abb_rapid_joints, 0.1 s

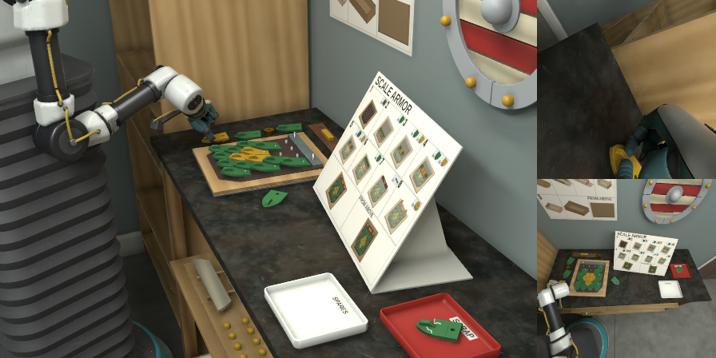R joints -9 2 114 28 -64 -78, 418 -181 7, 47 -18 -86, 40 91 3, 0, tips 18 37 106, 19 55 107, 6 44 68, -10 40 60, -21 40 54. Torso joints 456. Base. Camera -675 -1574 748, 61 66 -44, 72 -69 -4
MoveAbsJ [-9.0,2.3,114.1,28.5,-64.5,-77.6], vmax, fine, tool0;
g_MoveTo 0.0;
Set_thumb [17.5,36.6,105.7];
Set_index [18.9,55.1,106.9];
Set_middle [6.5,43.9,67.7];
Set_ring [-9.5,40.0,59.8];
Set_little [-20.7,40.1,54.4];
Set_torso [456.0];
Set_base [0.0,0.0,0.0];

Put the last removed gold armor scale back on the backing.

MoveAbsJ [-9.0,2.1,115.2,28.1,-65.5,-77.1], vmax, fine, tool0;
Set_thumb [17.5,38.6,104.7];
Set_index [18.9,54.1,106.9];
Set_middle [6.5,43.9,64.7];
Set_ring [-9.5,41.0,57.8];
Set_little [-20.7,40.1,52.4];
Set_base [-0.1,-0.1,0.0];
